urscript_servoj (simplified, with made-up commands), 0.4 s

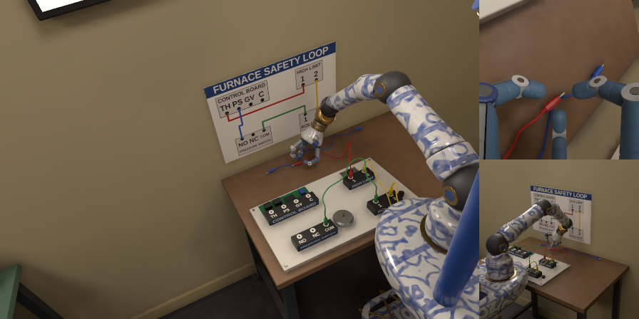R joints 8 64 14 68 31 55 -51, 641 150 48, -2 61 -79, 86 41 30, 34, tips 0 -25 133, 22 13 133, -21 12 132. Torso joints 530. Base. Camera -289 593 947, 76 -16 -63, -35 -92 -19
servoj([0.1400, 1.1104, 0.2462, 1.1871, 0.5359, 0.9649, -0.8963])
rq_move(194)
set_thumb([0.000, -0.025, 0.133])
set_index([0.022, 0.013, 0.133])
set_middle([-0.021, 0.012, 0.132])
set_torso([0.530])
set_base([0.000, 0.000, 0.0000])

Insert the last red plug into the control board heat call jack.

servoj([0.1461, 1.1083, 0.2449, 1.2097, 0.5642, 0.9068, -0.8737])
rq_move(205)
set_thumb([0.000, -0.021, 0.132])
set_index([0.019, 0.011, 0.132])
set_middle([-0.020, 0.011, 0.132])
set_base([0.000, 0.000, 0.0001])
